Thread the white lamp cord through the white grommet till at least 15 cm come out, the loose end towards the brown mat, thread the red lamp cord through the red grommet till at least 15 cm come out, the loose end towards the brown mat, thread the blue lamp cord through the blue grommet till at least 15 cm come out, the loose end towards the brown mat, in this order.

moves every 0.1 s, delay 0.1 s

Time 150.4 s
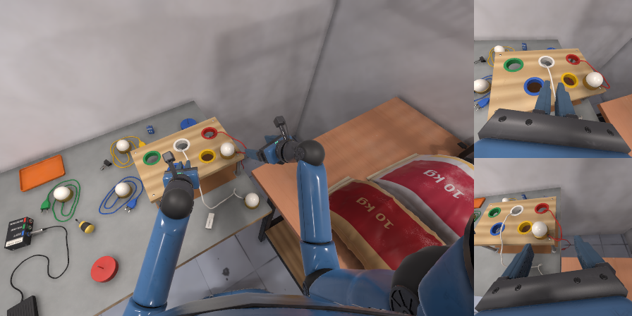C555 R517659374449562560577500564080e551654265 L457662356487554583599500515014e444655234 E492555

hold
R495503503
R487507506
R476512510499501499500
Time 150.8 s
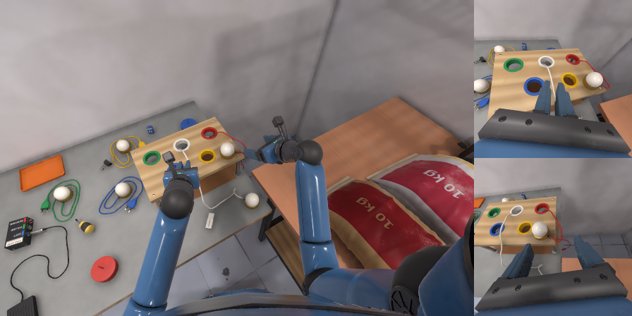C555 R515660375449562560577500564080e550654266 L457662356487554583599500515014e444655234 E492555

R468516513
R461520516499500498500
R458522518498500498500
R464526517
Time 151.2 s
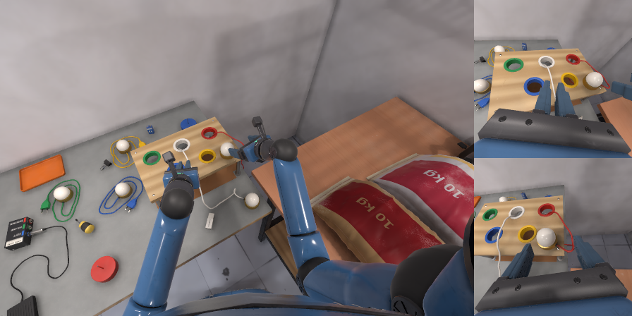C555 R498669382452565559577500564080e546652273 L457662356487554583599500515014e444655234 E492555

R474529515
R485525511500501500500
R492518508
R496514505
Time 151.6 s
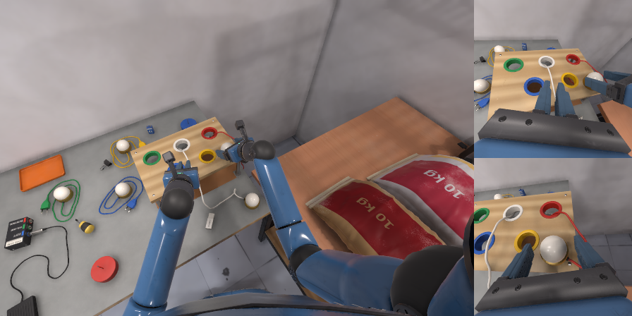C555 R490679387452565559578500563080e543651277 L457662356487554583599500515014e444655234 E492555

R497511503
R498506502
hold
hold
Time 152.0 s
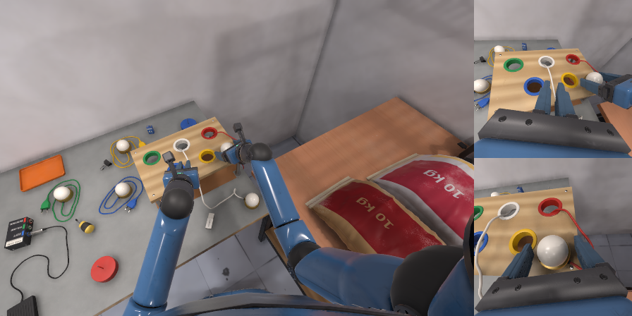C555 R489683389452565559578500563080e543651278 L457662356487554583599500515014e444655234 E492555

R501500499500500500460
R501500499500500500460
R500500500500500500460
hold
R500499500500500500460
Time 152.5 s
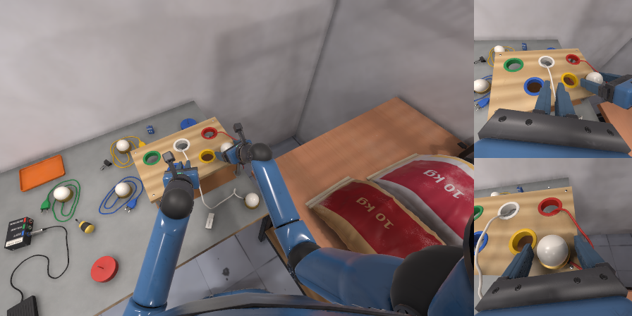C555 R489683389452565559578500563071e542651278 L457662356487554583599500515014e444655234 E492555

R500499500500500500460
R500499500500500500490
R500499500500500500490
R500499500500500500490
hold
R500498500
R500491500
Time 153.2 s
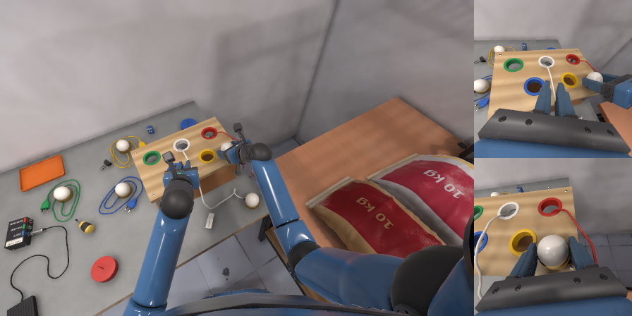C555 R489683389452565559578500563061e542651278 L457662356487554583599500515014e444655234 E492555

R499480501
R498466503
R497454504
R496447505
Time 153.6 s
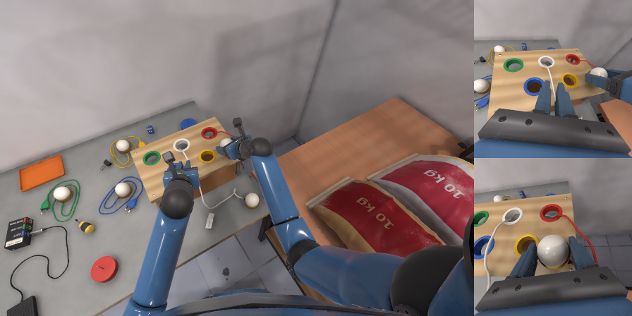C555 R488673390452565559578500563061e541649281 L457662356487554583599500515014e444655234 E492555

R494445506500499500500
R491445508501498500500
R488447510502498501500
R483448512502497502500
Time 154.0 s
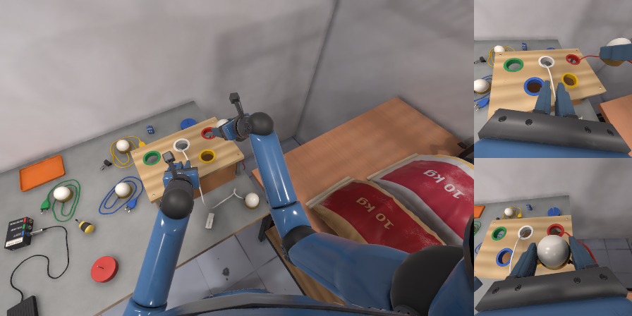C555 R485649393451565558577500564061e537645292 L457662356487554583599500515014e444655234 E492555

R480448514502496503500
R478449515503496503500
R478450515503496502500
R478450514503496502500
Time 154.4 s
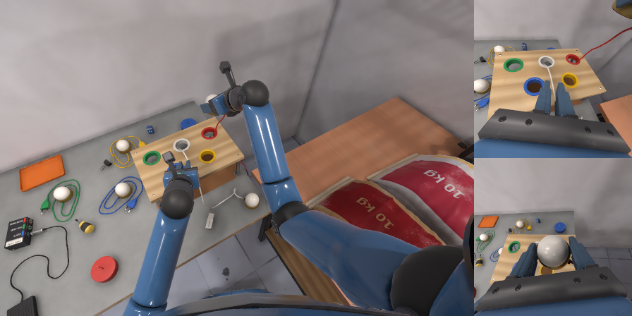C555 R476627399445561558573500569061e531635305 L457662356487554583599500515014e444655234 E492555

R479449514503496503500
R479449514503496503500
R480448514503497502500
R483447511503497502500
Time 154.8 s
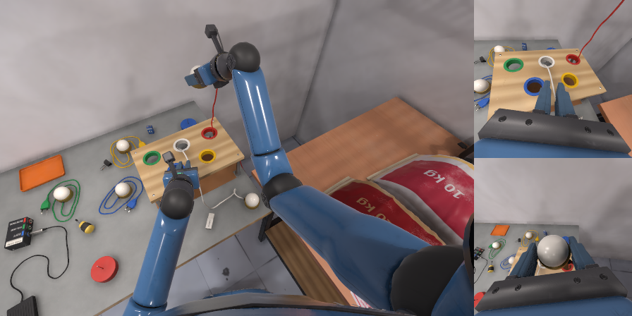C555 R466606406440557556568500573061e524621317 L457662356487554583599500515014e444655234 E492555

R486446508
R491445506501499501500
R495445503
R497449502
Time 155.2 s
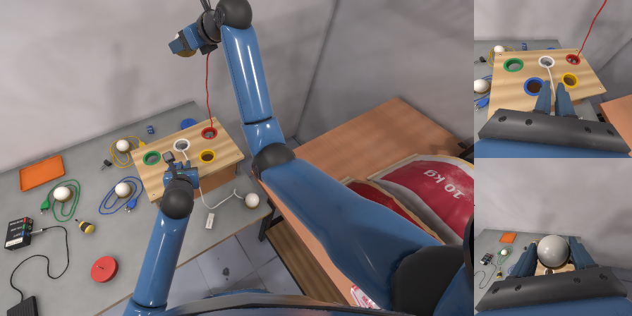C555 R461583410437555556566500575061e520605326 L457662356487554583599500515014e444655234 E492555

R498454501501500500500
R499463500
R499471499 L501499500500500500540
R499475500 L503498506500500500540
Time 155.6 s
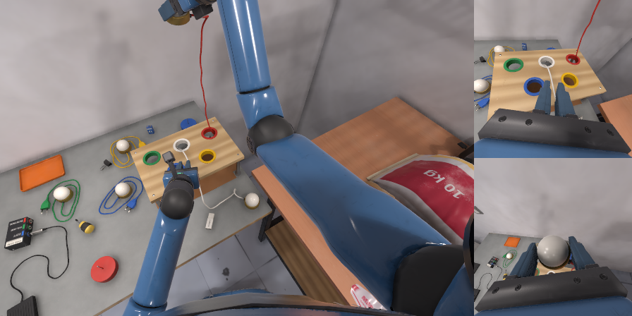C555 R460565411437555556566500575061e517593331 L457662356487554583599500515014e444655234 E492555

R499475500 L506497514500501500540
R499474500 L511496525500502500540
R500474500 L515493535501502500532
R500475501 L518492543501502500500
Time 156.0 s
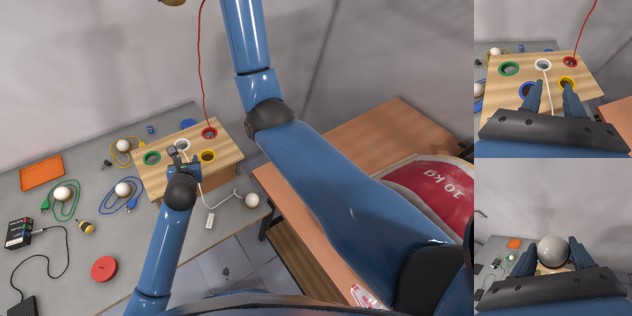C555 R459554411437554556566500575061e516584333 L460661365489554583599500514054e447655245 E492555

R500475501 L520491547501502500500
R499475500 L519491544500503500500
R499475499 L517492539500503500500
R499476499 L513493528501502500500
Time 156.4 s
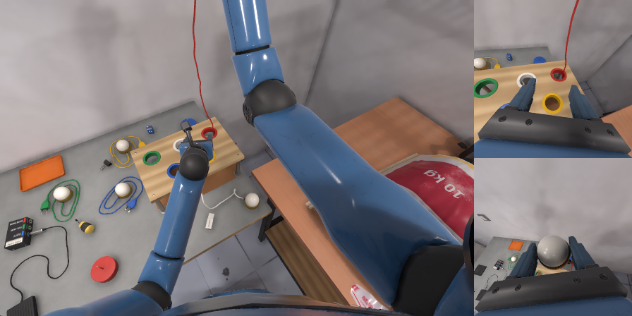C555 R459544411437554556566500575061e515574334 L468657384491554584599500510066e453650264 E492555

R499480498 L508495517
R499488498 L504497507
R500495498
hold
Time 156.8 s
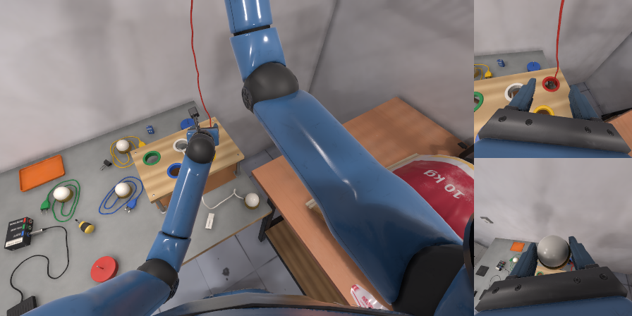C555 R458538412437555556566500575061e515570335 L471656392492553584600500509066e454649268 E492555

hold
hold
R500491499 L500499501
R500484499501499501500 L500498503
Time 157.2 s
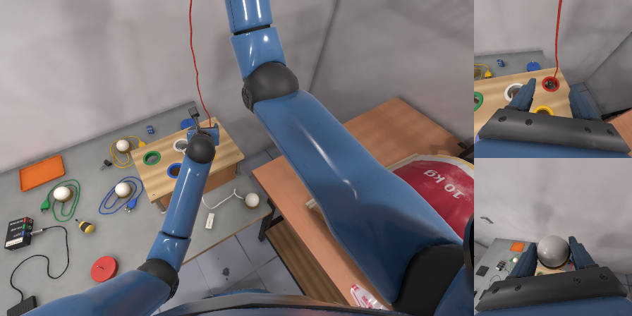C555 R458538412437555556566500575061e515569335 L471656392492553584600500509066e454649268 E492555

R500476498 L499497506
R501473498501500501500 L499497508
R501470498 L499496510
R501471498501500501500 L499496511500501500500
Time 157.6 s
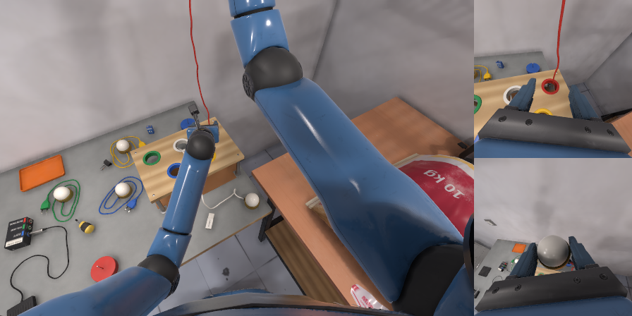C555 R458528412436553556566500575061e515559335 L471655395493553584600500509066e455647272 E492555

R501471499 L499496510
R500472499501500501500 L500497508
R500475498501500502500 L500497506
R500481498 L500498503
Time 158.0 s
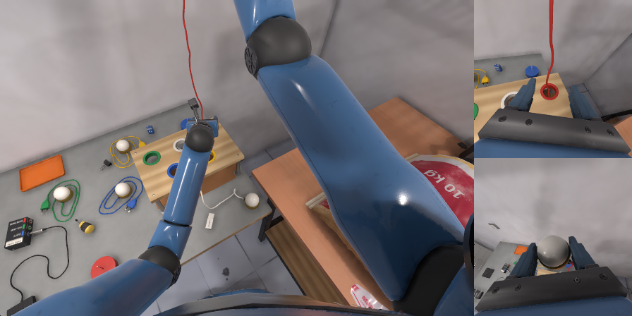C555 R458516412436552556566500575061e516548334 L471654399493553585600500508066e455645276 E492555

R501489499 L500499501
L500499500
hold
hold
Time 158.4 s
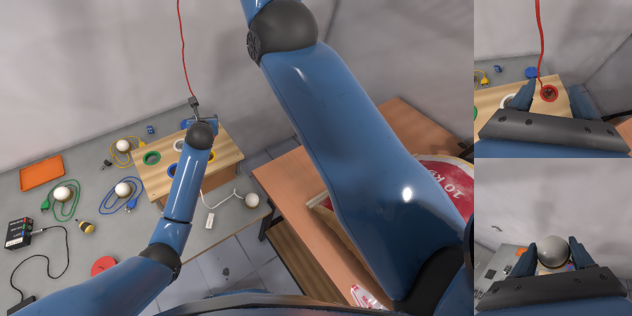C555 R458512412435551556566500575061e516545334 L471653400493553584600500508066e455645276 E492555

hold
hold
hold
hold
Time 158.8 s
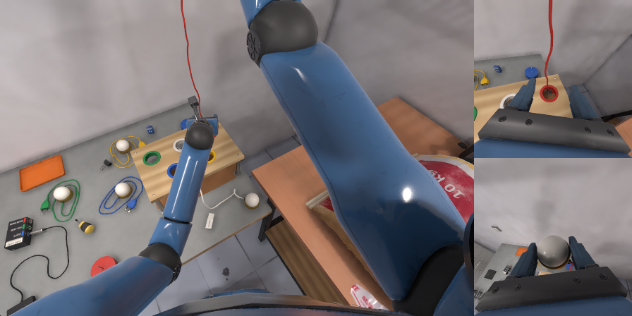C555 R458513412435551556566501575061e516546333 L471653400493553584600500508066e455645276 E492555

hold
hold
hold
hold
